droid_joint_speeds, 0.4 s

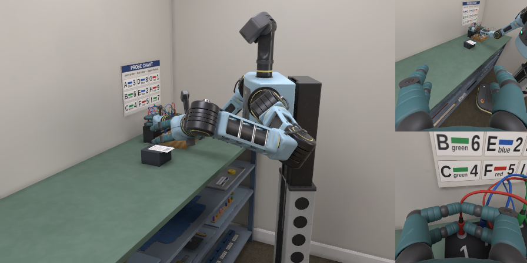R joints 26 25 26 50 -8 2 107, 621 -664 139, 82 -57 -5, -57 -82 -1, 0, tips 19 -5 107, 19 6 108, -19 10 107, -19 -10 107. L joints 139 106 -112 82 -37 103 -160, 359 464 391, 31 -86 -40, -94 -34 0, 112, tips 19 66 131, 19 -66 131, -19 -66 131, -19 66 131. Torso joints 773. Base. Camera 292 1448 685, 1 -96 -28, -100 -1 0

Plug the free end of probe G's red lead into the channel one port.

[-0.03, 0.00, -0.01, 0.09, 0.01, -0.06, 0.01, 1.00, 0.000, 0.000, 0.000, 0.000, 0.000, 0.000, 0.000, 0.000, 0.000, 0.000, 0.000, 0.000, 0.00, 0.00, 0.00, -0.01, 0.00, 0.01, 0.00, 0.00, 0.000, 0.000, 0.000, 0.000, 0.000, 0.000, 0.000, 0.000, 0.000, 0.000, 0.000, 0.000, 0.000, 0.000, 0.000, 0.000]
